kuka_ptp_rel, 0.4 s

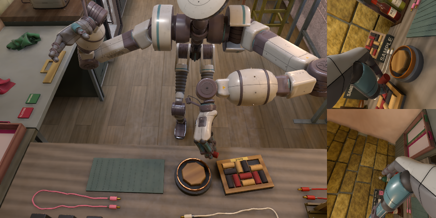R joints 40 63 54 143 53 -83 144, 526 -486 455, 91 37 15, 40 -86 -32, 119, tips 21 -14 152, 30 130 154, 6 130 155. L joints 135 36 -94 122 41 -92 57, 743 63 118, 32 43 -85, -92 35 -18, 8, tips 21 -38 153, 24 -77 155, 9 -56 78. Torso joints 288. Base. Camera 1211 -49 981, -61 -9 -78, -10 99 -4

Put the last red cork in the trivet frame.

R: PTP_REL {A1 0.49, A2 0.74, A3 0.26, A4 -0.29, A5 0.54, A6 -0.21, A7 0.31}
L: PTP_REL {A1 -0.02, A2 6.63, A3 -1.21, A4 2.17, A5 -1.15, A6 -8.87, A7 8.58}
L: GRIP(0.0)
SET_torso({t1 -5.5})
